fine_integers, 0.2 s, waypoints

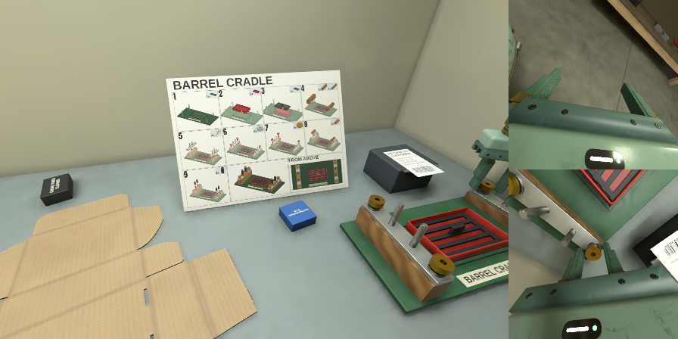R 492 -634 914, 0 -1 -100, 56 83 0, 36. L -113 357 383, -86 -8 -51, -27 91 31, 110. Base. Head -14 34. Camera 222 -22 1237, 80 -20 -56, -25 -97 0
49154,-63374,91430,9220,29997,-91,3560,-11280,35712,38325,4808,-20540,-1643,11000,0,0,0,-2483,5992

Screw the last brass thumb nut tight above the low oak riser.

49288,-63414,91274,1551,31335,-73,3635,-11263,35721,38329,4807,-20533,-1646,11000,-6,4,1,-2481,5992
